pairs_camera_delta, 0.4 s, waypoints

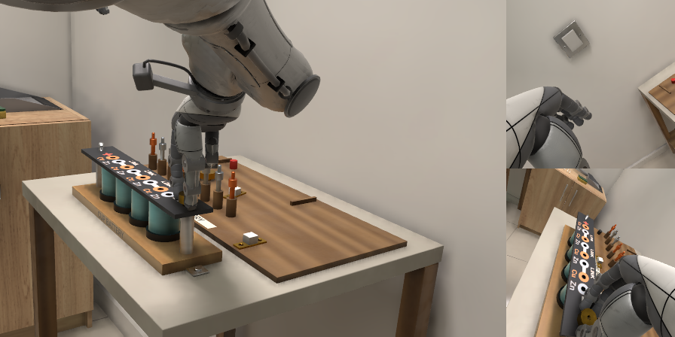R -83 32 740, -7 96 27, -26 -28 93, 16, tips 16 34 134, 26 67 135, 7 67 135, -11 47 60. L -366 -334 1183, -7 96 28, -81 11 -58, 104, tips 9 10 133, 25 -112 135, 6 -113 135, -11 -113 131. Base. Camera 343, 7 -96 -28

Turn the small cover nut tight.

R: position x=+0 y=-1 z=+1 rotation rx=-0.2 ry=+12.6 rz=+3.5 grip=-15 thumb thumb_x=+1 thumb_y=+11 thumb_z=-3 index index_x=-2 index_y=-4 index_z=-1 middle middle_x=+0 middle_y=-4 middle_z=-1 ring ring_x=+0 ring_y=-1 ring_z=+0 | L: position x=+0 y=+0 z=+1 | base forward=+0 left=+0 turn_left=+0.0
